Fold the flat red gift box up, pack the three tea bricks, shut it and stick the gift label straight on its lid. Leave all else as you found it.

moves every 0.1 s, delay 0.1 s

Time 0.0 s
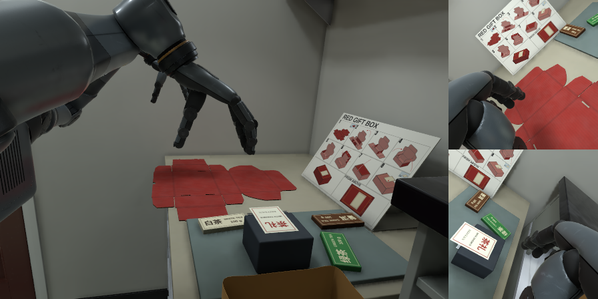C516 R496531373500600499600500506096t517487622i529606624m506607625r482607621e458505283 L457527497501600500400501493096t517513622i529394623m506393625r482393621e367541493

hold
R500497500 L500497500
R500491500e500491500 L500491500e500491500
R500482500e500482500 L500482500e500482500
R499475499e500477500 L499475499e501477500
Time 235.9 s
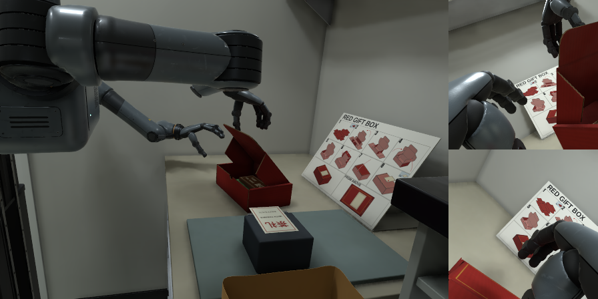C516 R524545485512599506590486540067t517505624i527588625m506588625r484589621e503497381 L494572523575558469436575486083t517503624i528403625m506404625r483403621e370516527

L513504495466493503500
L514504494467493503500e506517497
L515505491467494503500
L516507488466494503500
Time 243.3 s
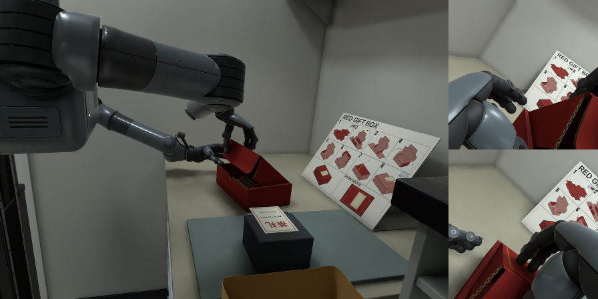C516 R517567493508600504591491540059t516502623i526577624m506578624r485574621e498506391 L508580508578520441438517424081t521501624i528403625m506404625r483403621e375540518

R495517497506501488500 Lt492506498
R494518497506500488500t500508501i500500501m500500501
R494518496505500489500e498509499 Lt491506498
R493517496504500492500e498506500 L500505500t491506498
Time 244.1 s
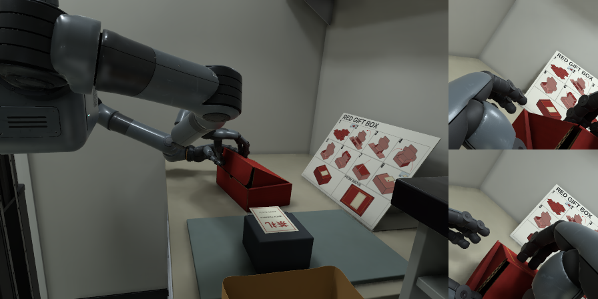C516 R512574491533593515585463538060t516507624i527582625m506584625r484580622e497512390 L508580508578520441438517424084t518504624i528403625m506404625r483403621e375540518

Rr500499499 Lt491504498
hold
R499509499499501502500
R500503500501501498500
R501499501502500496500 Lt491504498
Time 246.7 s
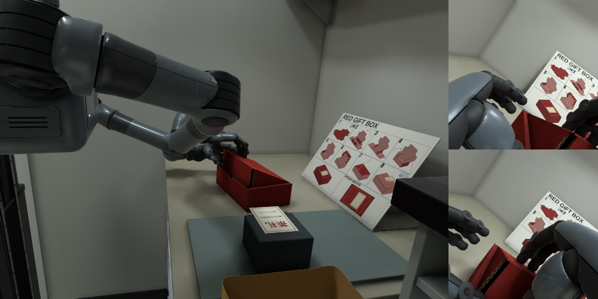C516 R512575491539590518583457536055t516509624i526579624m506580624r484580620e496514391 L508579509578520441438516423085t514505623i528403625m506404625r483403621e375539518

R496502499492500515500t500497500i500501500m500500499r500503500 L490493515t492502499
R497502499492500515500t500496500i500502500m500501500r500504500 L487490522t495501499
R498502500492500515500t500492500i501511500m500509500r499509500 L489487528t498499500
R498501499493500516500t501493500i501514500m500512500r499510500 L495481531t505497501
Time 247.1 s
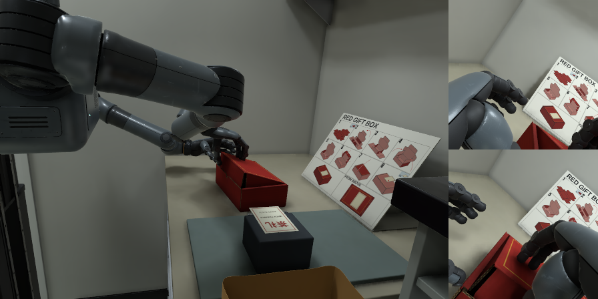C516 R510575490519598508590479539062t515505624i527582624m506584624r484583620e497512390 L504575516578521441438517424087t507507622i528403625m506404625r483403621e373534521

R498501499494499513500t501496500i501514500m500513501 L499481526t508497502
Rt501500500i500504500m500509501 L501489514t508497502
R500501500499500502500i500499500 Lt505498501
Ri500497500
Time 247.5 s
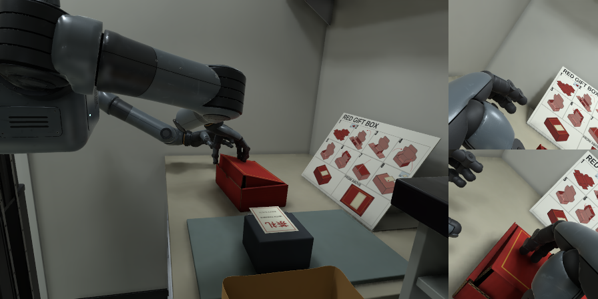C516 R508575489505600502591494541080t516500624i528595625m506598624r483592620e498511389 L504569524578521441438518424084t515504624i528403625m506404625r483403621e373525525

Ri500497500m500499500
Rm500498500
R500501500500500501500m500497500
R500502500498500505500i500498500m500496500
R500504500495500510500m500495500e499496503
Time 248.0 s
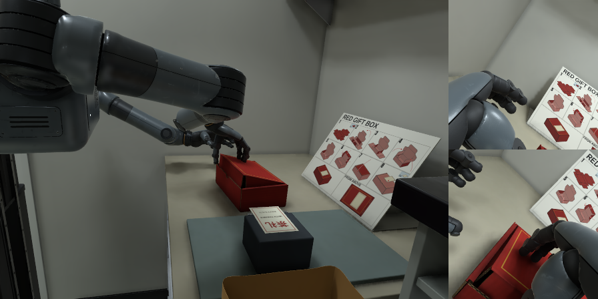C516 R509575490504600502591495540079t516501624i528593624m506598624r483592620e498511389 L504569525578520441438518424083t517503624i528403625m506404625r483403621e373525525

R501506500494500512500m500494500
R501507501495500511500m500493500
R500508500497499507500i500501500
R499508500m500494501
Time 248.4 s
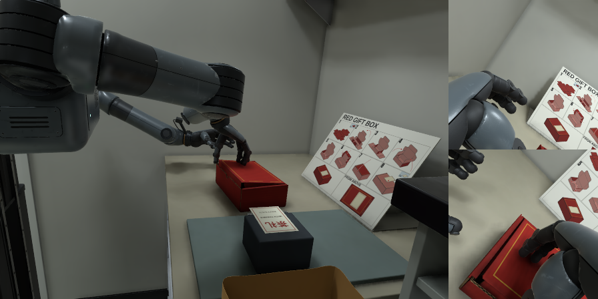C516 R509577490490599496591511540077t516501624i528592624m506595624r483592620e497511391 L504570525578520441438518424083t517503624i528403625m506404625r483403621e373525525

R499508500499500501500
R499508500
R499506499
R499506499
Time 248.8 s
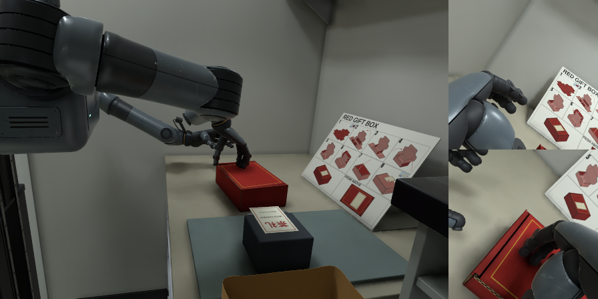C516 R509579490488599495591513540075t516501624i528592624m506591624r483592620e496512392 L504569524578520441438518424083t517503624i528403625m506404625r483403621e373525525

hold
hold
R501484495t500505500i499494500m500494501r501494501 Lr500502500
R504465488500498502500t500510500i499488500m500489501r501488501 Lt500494501i500503501m500502500
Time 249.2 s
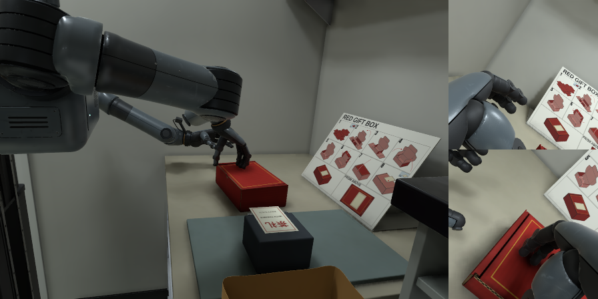C516 R508579489488599494591513540075t516501624i528592624m506591624r483592620e496512392 L504569524578520441438518424083t517503624i528403625m506404625r483403621e373525525

R511463473500490501500t500512500i499487500m500488500r501487500e521480466 Lt500499500i500502500
R514477457498480501500t500511500i499493500m500495500r501490500e523483452 Lt500495501i500503501
R516485449498475501500t500503500i500495500m500495500e521484441 Lt500487501i500507501m500504500
R517487448499475501500t500503500i500497500 L501499499501501500500t500501500i500499500m500501500
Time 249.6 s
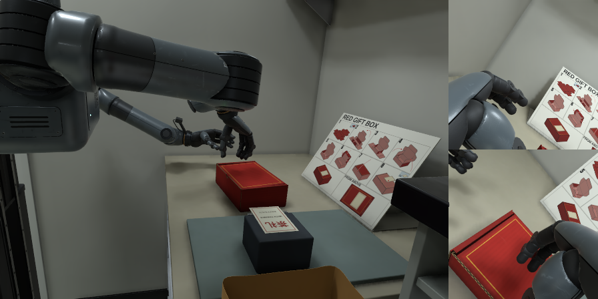C516 R512567476488599491581515557050t517513624i527580624m506580625r485578621e503505379 L504569525578520441438518424077t517499625i528406626m506405625r483405621e373525525

R517487449498475501500t500503500i500497500 L504498499508508501500t500495500i500503500m500502500
R516487450498475501500t500499500i500500501 L508496498516516501500t500508499i500496499m500498500
R516487450498474500500t501506499i500496500m500498499 L510495496519520501500t500501500i500498500m500499500
R517488449498474500500t500502500i500499500m500500499e496481450 L510495495519520501500t500506499i500497499m500498500
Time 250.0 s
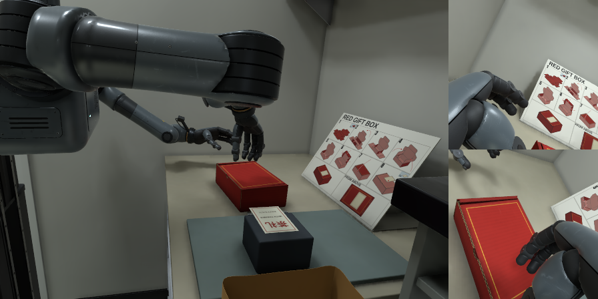C516 R518562454491598485555518582046t517515624i526577625m506577625r485577621e507500354 L506569523568530433427528438073t517497625i528407626m506407625r483405621e378520529

R517488448498475501500t500506499i500497499m500498499 L510494494520520501500
R516488448498475501500t500499500i500501500m500501500 L510494494520521501500
R515494449497473501500t500499500 L510494495519521501500
R515500450497472500500 L510494494519521501500
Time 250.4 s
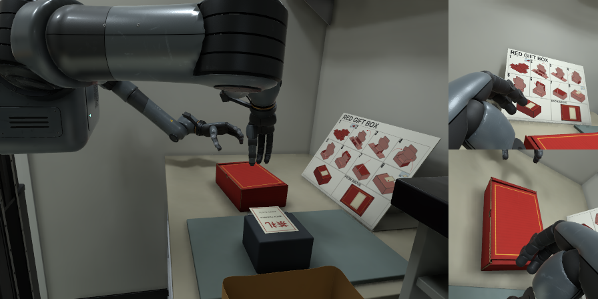C516 R523557432497598480521520596041t517518623i526575624m506576624r485577621e503493333 L510567520547551428413541473079t517501624i528405625m506405625r483405621e390512533

R516505449497471501500i500501500 L511495493520520501500
R514506452498473501500 L511495493520520501500
R509504469499483501500 L511494492520521501500
L510493492520521501500
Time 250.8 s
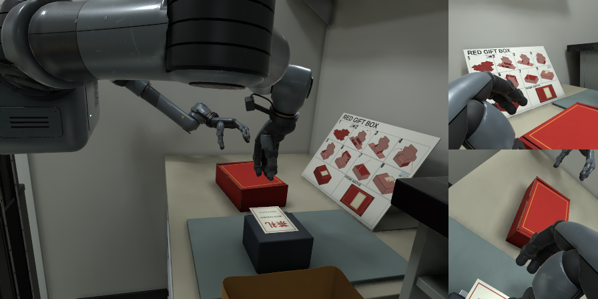C516 R528559411504597477482523596043t517517623i526576625m506577624r485577621e497492321 L513566517525572435411543513080t517501624i528405625m506405625r483405621e401508534

R501499499499499500500 L510494492519520501500
L510495492519520502500
L510495491520521502500
L510494491520521501500
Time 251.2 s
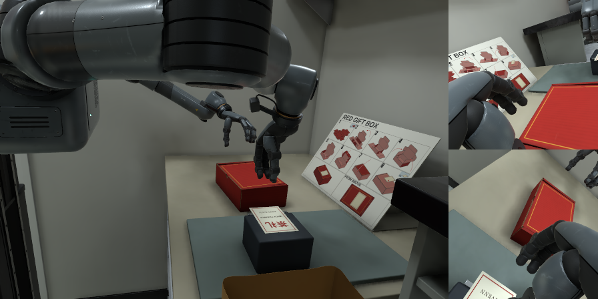C516 R529559411504597477480524595043t517517623i526576625m506577624r485577621e497492320 L517564513505590457422531555080t517501624i528405625m506405625r483405621e416503533

L510494490520520501500
L510495490520520501500
L510495491520521501500
R500500500 L509496490519521501500
